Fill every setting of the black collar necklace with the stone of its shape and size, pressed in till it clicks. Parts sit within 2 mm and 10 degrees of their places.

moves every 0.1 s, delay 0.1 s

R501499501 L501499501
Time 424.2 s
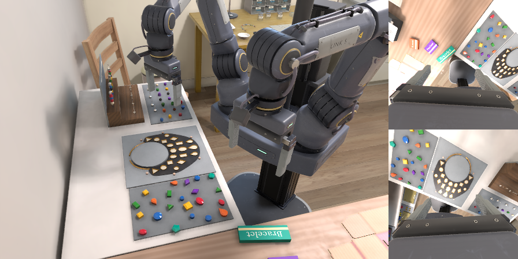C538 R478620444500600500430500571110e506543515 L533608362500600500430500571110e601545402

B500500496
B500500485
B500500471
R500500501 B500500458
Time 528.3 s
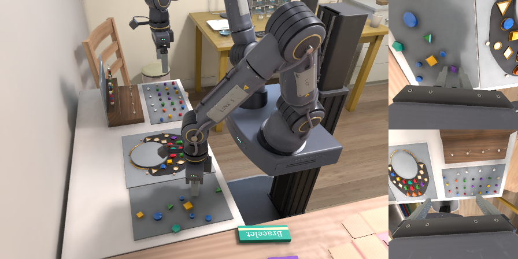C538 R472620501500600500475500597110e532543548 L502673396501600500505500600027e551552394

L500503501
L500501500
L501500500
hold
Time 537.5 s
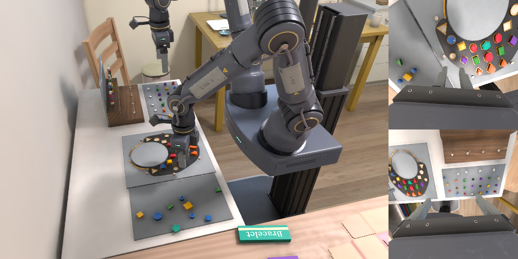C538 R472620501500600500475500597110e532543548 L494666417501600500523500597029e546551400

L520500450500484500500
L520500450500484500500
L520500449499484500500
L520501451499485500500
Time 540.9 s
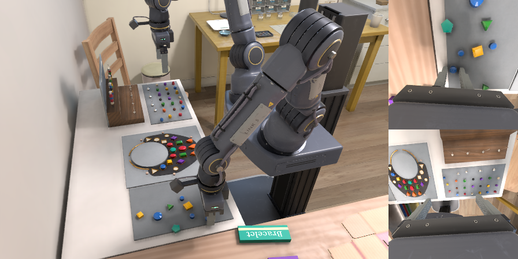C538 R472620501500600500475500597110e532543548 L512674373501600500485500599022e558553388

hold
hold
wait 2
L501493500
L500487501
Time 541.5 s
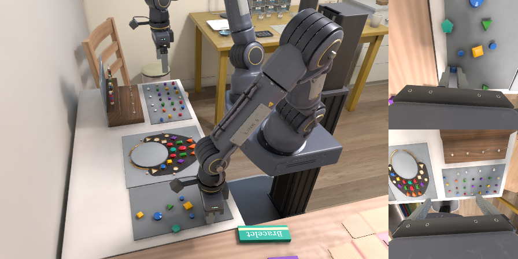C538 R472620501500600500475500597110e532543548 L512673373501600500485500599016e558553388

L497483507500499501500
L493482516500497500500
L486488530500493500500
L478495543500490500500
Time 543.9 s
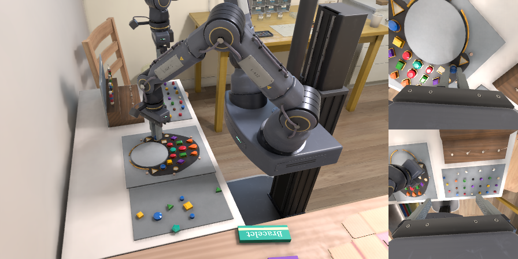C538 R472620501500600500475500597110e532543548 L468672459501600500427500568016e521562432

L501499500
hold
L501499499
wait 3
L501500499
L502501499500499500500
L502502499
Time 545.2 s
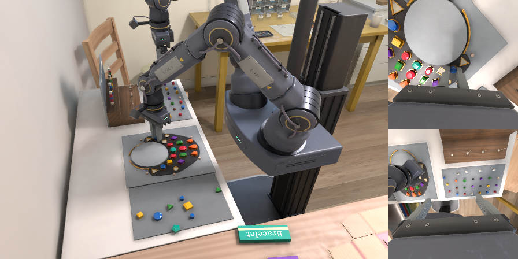C538 R472620501500600500475500597110e532543548 L468673459500600500426500567016e520562432

L501516500
hold
hold
hold
L501507500500500500510
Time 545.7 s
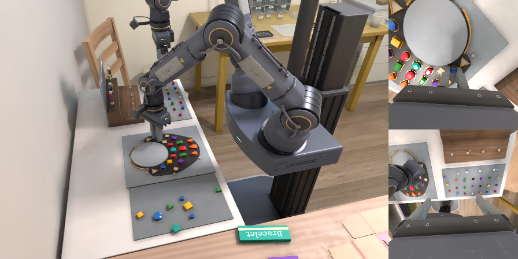C538 R473620501500600500475500597110e532543548 L468673458500600500426500567016e520563432

L501500500500500500507
L501499500
hold
L502499500
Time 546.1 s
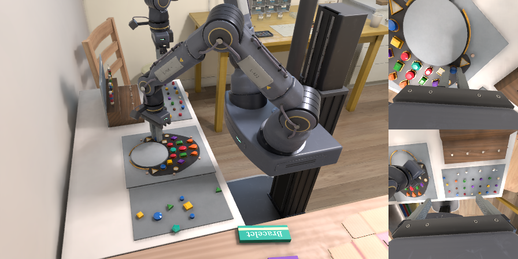C538 R472620501500600500475500597110e532543548 L468673459501600500426500567023e520563432

L502498500
L501493500
L501487498
L500483492
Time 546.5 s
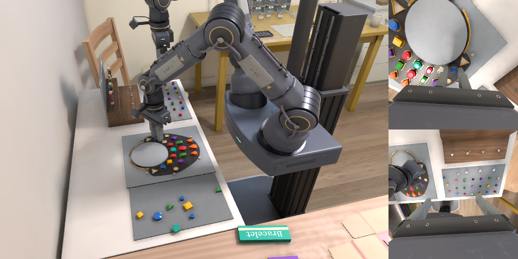C538 R472620501500600500475500597110e532543549 L468672459501600500426500567023e521562432

L500483484
L500489468500501500500
L499495453500502500500
L499499442e505500465
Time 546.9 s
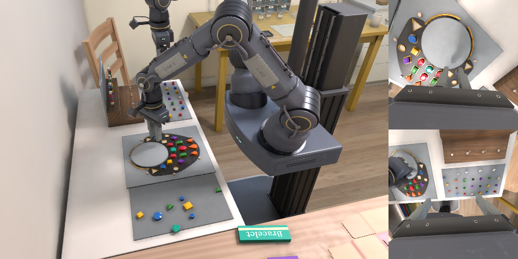C538 R472620501500600500475500597110e532543548 L467666448500600500427500568023e524559427

L499500438500502500500
L499500437
L499499437500502500500
L499500437500502500500
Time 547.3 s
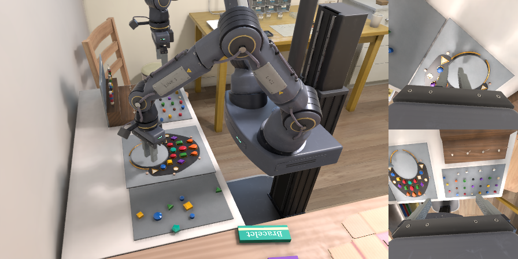C538 R472620501500600500475500597110e532543548 L466666418501600501429500570023e528559409

L498500436500502500500
L498500437
L499501438499502500500
L499502444
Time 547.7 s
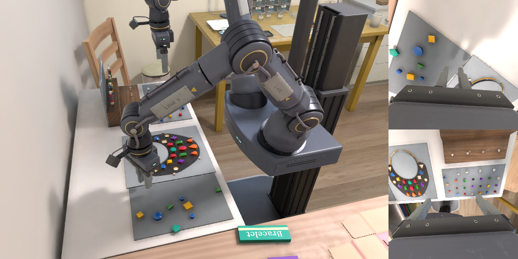C538 R472620501500600500475500597110e532543549 L465666390501600501431500572023e530563397

L499501454
L500500469500501500500
L500500485
L500500495
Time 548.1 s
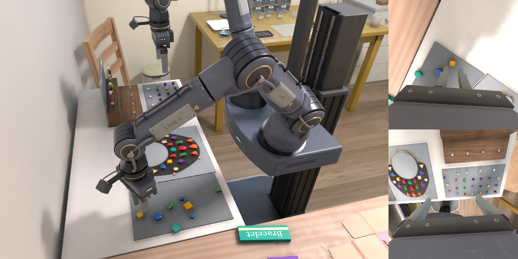C538 R472620501500600500475500597110e532543549 L465667376501600501432500573023e530567392

hold
hold
hold
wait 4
L501502501
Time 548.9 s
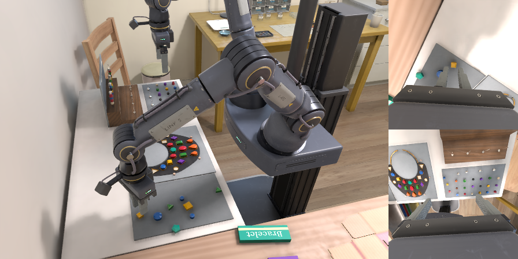C538 R472620501500600500475500597110e532543548 L465667376501600500432500573023e529567391

L501505501
L501508501
L500509501
L501509500
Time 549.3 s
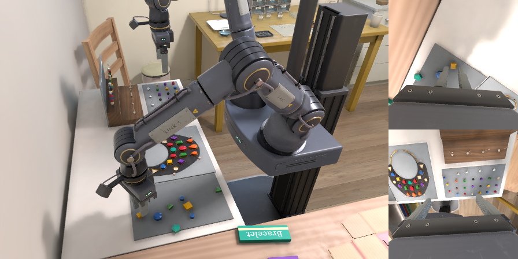C538 R472620501500600500475500597110e532543548 L465670376501600501432500573023e528569391

L501509500
L501506500
L500503501
L501501501
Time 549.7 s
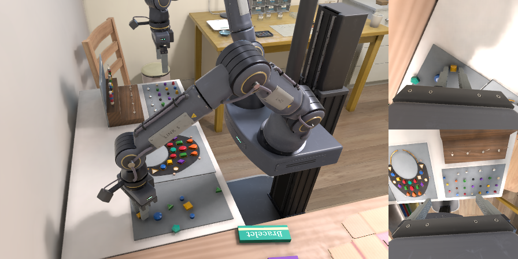C538 R472620501500600500475500597110e532543548 L465673376501600501432500573023e527570391

hold
L501499500
hold
L501499500500500501477
hold
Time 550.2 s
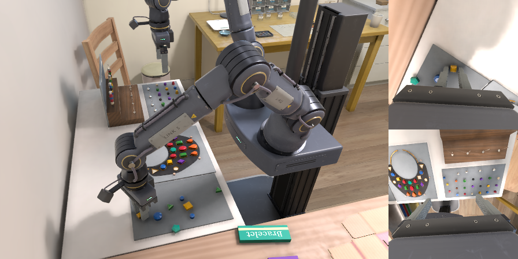C538 R472620501500600500475500597110e532543549 L465674376501600500432500573023e527570391

hold
L500499501
hold
hold
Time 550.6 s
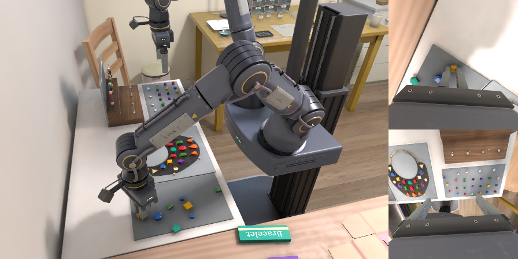C538 R472620501500600500475500597110e532543548 L465673376500600501432500573014e527570391

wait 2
L501493500
L501486501
L502482508500501500500
L503483517500503499500
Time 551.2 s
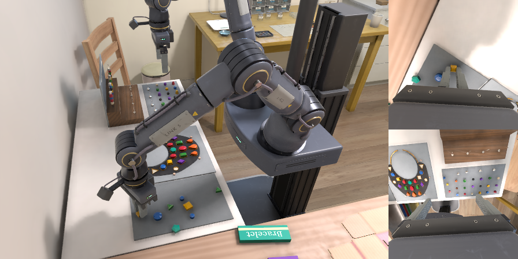C538 R472620501500600500475500597110e532543548 L465671376500600500432500573014e528568391

L505488532499506499500
L507495547500508500500
L508499558500510500500
L509500560500511500500
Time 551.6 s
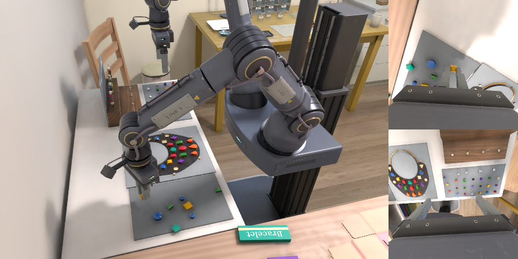C538 R472620501500600500475500597110e532543548 L466666389501600500438500579014e531563397

L509499562500512500500e500492518
L509499563501512500500
L509499562501511500500
L510500561500511500500
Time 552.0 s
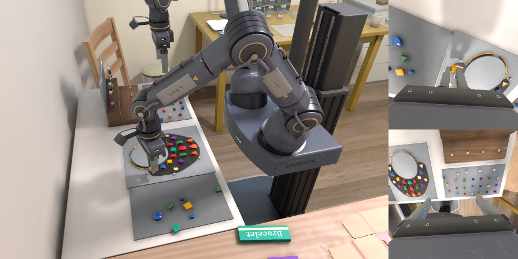C538 R472620501500600500475500597110e532543548 L470666417500600500453500588014e531559405

L509500562500512500500
L509501560500511500500
L508504551501509500500
L506507541501508500500
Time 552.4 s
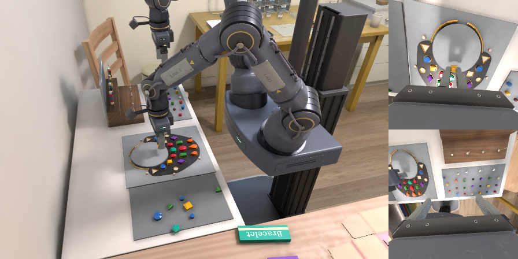C538 R472620501500600500475500597110e532543548 L474667446501600499471501596014e527558420

L504509524
L502508512500502500500
L501506503
L501505500
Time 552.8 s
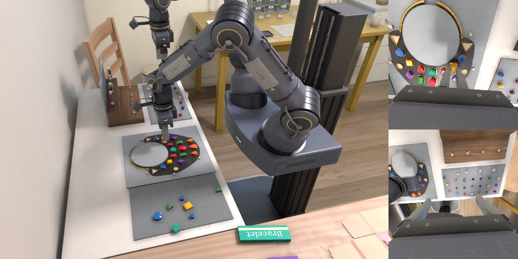C538 R472620501500600500475500597110e532543548 L476670456501600500476501597014e524559424

hold
hold
hold
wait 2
L501499499
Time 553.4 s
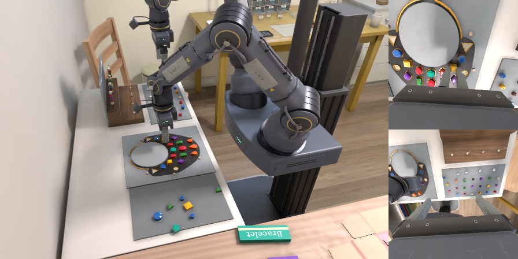C538 R472620501500600500475500597110e532543548 L476671456501600500476500597014e524560424

hold
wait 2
L501501499
L502502499
L502503499
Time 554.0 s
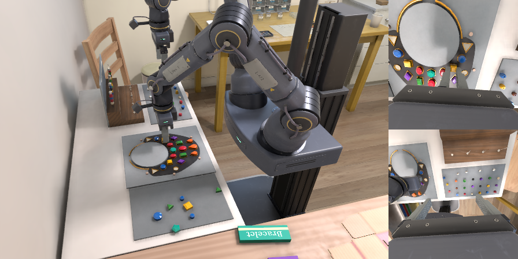C538 R472620501500600500475500597110e532543548 L476672455501600500476500597014e524560424

L501503500
L501505500
L501508500
L501512499
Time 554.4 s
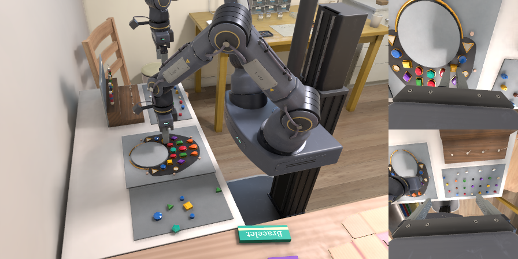C538 R472620501500600500475500597110e532543548 L476673455500600500476500597014e523560424

L501515499
L501515499
hold
hold
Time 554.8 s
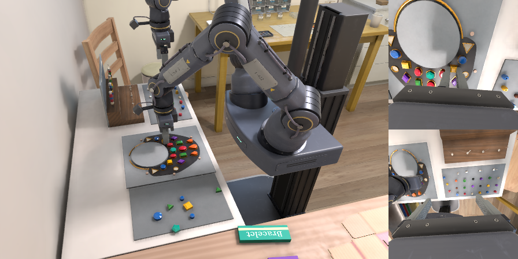C538 R473620501500600500475500597110e532543548 L476673455500600500476500597014e523561424

L501506499500500500510
L501501499500500500504
L501499499
hold
